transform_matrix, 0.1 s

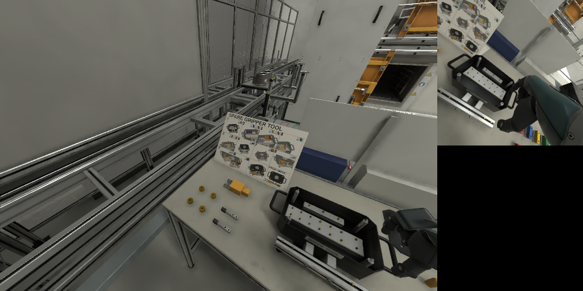R 415 -214 1093, -1 1 -100, 100 -4 -1, 48, tips 15 4 124, 15 90 125, 6 44 75, -10 40 66, -21 39 60. Base. Head 30 36. Camera 128 39 1447, 70 41 -58, 50 -87 0
matrix: 0.036 0.999 -0.009 0.415 0.999 -0.036 0.007 -0.214 0.007 -0.010 -1.000 1.093; gripper: 0.048; thumb: 0.015 0.004 0.124; index: 0.015 0.090 0.125; middle: 0.006 0.044 0.075; ring: -0.010 0.040 0.066; little: -0.021 0.039 0.060
base: 0.000 0.000 0.000
head: 0.526 0.625

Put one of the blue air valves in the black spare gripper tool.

matrix: 0.043 0.999 -0.005 0.419 0.999 -0.043 0.001 -0.281 0.001 -0.005 -1.000 1.066; index: 0.016 0.090 0.125; ring: -0.010 0.040 0.065
